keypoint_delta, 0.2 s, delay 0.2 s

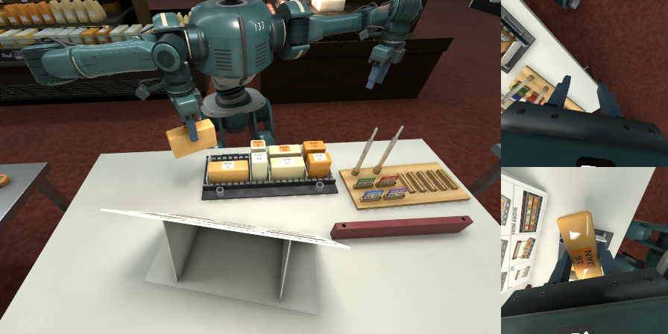R -175 384 501, -1 100 -1, -47 0 88, 45. L 420 364 736, 1 100 0, 77 -1 63, 49. Base. Camera 595, -1 73 69, 100 2 0

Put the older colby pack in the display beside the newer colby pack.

R582504542475499498526500503 L500500500 B500500500
